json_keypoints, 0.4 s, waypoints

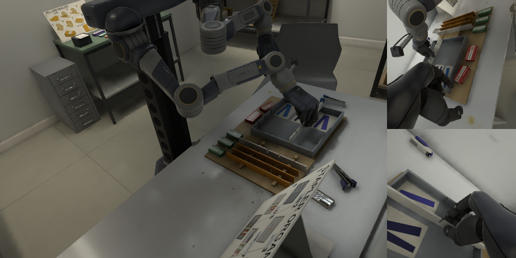R 612 59 804, 7 0 -100, 100 -3 7, 0, tips 16 39 124, 24 53 125, 6 54 125, -10 43 56, -22 42 50. L 359 202 881, 0 0 -100, -70 71 0, 24, tips 15 -20 124, 15 -75 126, 6 -43 75, -10 -40 66, -21 -39 60. Base. Camera 894 -675 1397, -61 50 -61, 72 68 -16
{"right": {"points": [603.3, 58.8, 924.1, 602.1, 59.3, 803.7, 622.0, 58.7, 805.1], "thumb": [15.6, 38.8, 123.8], "index": [24.1, 53.2, 125.4], "middle": [6.1, 53.5, 125.2], "ring": [-10.0, 43.1, 55.7], "little": [-21.9, 42.1, 50.5]}, "left": {"points": [359.1, 201.5, 1001.1, 343.8, 217.2, 881.1, 374.9, 185.8, 881.1], "thumb": [15.0, -19.9, 124.0], "index": [15.3, -74.7, 125.6], "middle": [6.1, -43.4, 74.7], "ring": [-9.9, -40.1, 66.4], "little": [-20.9, -39.3, 59.6]}, "base": [0.0, 0.0, 0.000]}

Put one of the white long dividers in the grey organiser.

{"right": {"points": [604.7, 59.5, 922.4, 604.5, 58.6, 802.0, 624.4, 57.8, 803.6], "thumb": [17.1, 49.1, 119.9], "index": [22.7, 47.9, 123.3], "middle": [5.6, 47.6, 122.2], "ring": [-10.1, 43.4, 55.5], "little": [-21.3, 41.7, 50.8]}, "left": {"points": [359.1, 201.4, 1001.2, 343.9, 217.0, 881.2, 374.7, 186.0, 881.2], "thumb": [15.2, -19.7, 124.0], "index": [14.7, -74.5, 124.9], "middle": [6.0, -42.8, 74.3], "ring": [-10.0, -40.1, 66.5], "little": [-21.2, -38.9, 60.0]}, "base": [0.0, 0.1, 0.000]}
